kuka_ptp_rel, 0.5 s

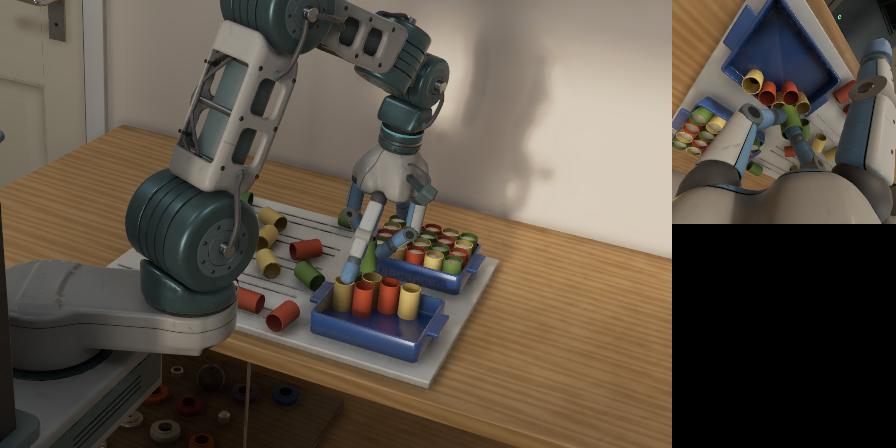R joints 68 -44 16 107 -9 59 -106, 458 -271 123, 0 9 -100, 1 100 9, 0, tips 0 -9 157, 116 0 145, 0 10 157, -116 0 144. Torso joints 536. Base. Camera -736 -620 764, 85 29 -44, 37 -93 9

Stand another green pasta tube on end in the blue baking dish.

PTP_REL {A1 3.64, A2 5.81, A3 4.01, A4 -3.60, A5 -6.91, A6 2.11, A7 -3.19}
